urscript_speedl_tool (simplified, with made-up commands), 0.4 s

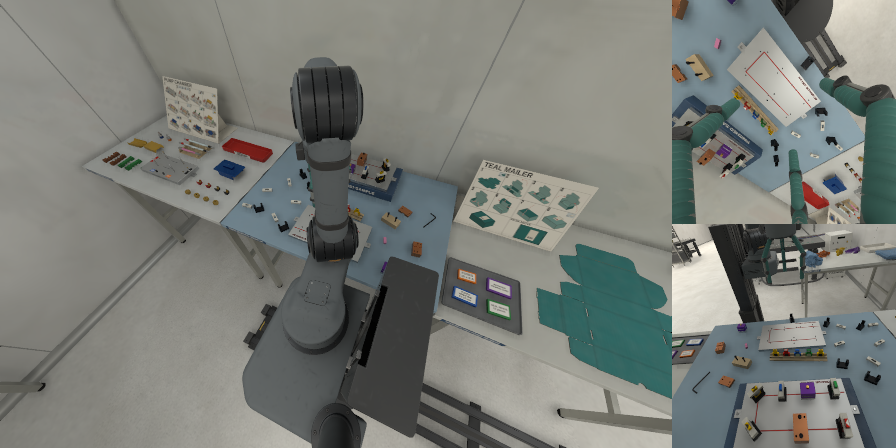R -39 548 531, 0 100 0, -38 0 -93, 128. Base. Camera 849, 0 81 58, 100 0 0

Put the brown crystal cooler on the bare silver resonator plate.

speedl(in_tool([0.000, 0.000, 0.000, 0.00, 0.00, 0.00]), a=5)
rq_move(0)
set_base([0.000, 0.000, -0.035])
